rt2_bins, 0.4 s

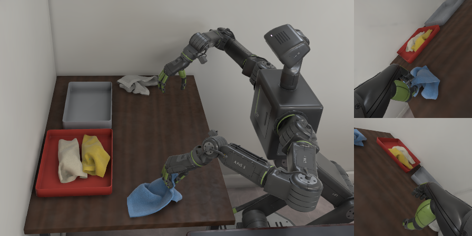R 415 -243 965, 1 -1 -100, 98 22 1, 69, tips 15 5 124, 21 89 125, 4 89 126, -13 90 121, -27 91 108. L 457 259 901, 8 -4 -100, -94 34 -9, 1, tips 17 -44 122, 20 -61 126, 3 -59 125, -13 -53 122, -27 -55 109. Base. Camera 633 1393 1935, -12 -82 -56, -99 11 6

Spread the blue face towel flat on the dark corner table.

0 128 128 128 128 128 128 71 128 128 128 128 128 128 128 128 128 128 128 128 128 128 128 137 123 172 126 124 121 255 128 128 128 128 128 128 128 128 128 128 128 128 128 128 128 128 128 128
